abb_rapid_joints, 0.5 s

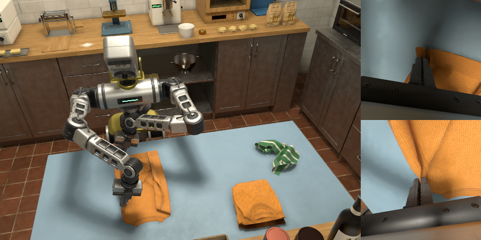R joints 101 4 -117 62 -78 88 -126, 529 -80 877, -1 -30 -95, 0 95 -30, 4. L joints 91 11 -99 130 -107 64 -57, 225 -78 870, 1 -38 -92, 0 92 -38, 2. Torso joints 346. Base. Camera 1356 33 1932, -78 13 -62, 18 98 -2
T_ROB_R: MoveAbsJ [101.4,3.9,-116.5,62.0,-77.5,87.8,-126.2], vmax, fine, tool0;
T_ROB_R: g_MoveTo 3.5;
T_ROB_L: MoveAbsJ [90.7,11.2,-98.8,130.3,-107.4,63.9,-56.8], vmax, fine, tool0;
T_ROB_L: g_MoveTo 1.9;
Set_torso [346.3];
Set_base [0.0,0.0,0.0];

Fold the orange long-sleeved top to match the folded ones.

T_ROB_R: MoveAbsJ [99.9,-6.1,-118.8,51.8,-78.6,94.1,-127.3], vmax, fine, tool0;
T_ROB_R: g_MoveTo 0.0;
T_ROB_L: MoveAbsJ [86.2,23.0,-100.0,138.3,-118.1,56.1,-57.7], vmax, fine, tool0;
T_ROB_L: g_MoveTo 1.2;
Set_base [-0.1,0.0,0.0];
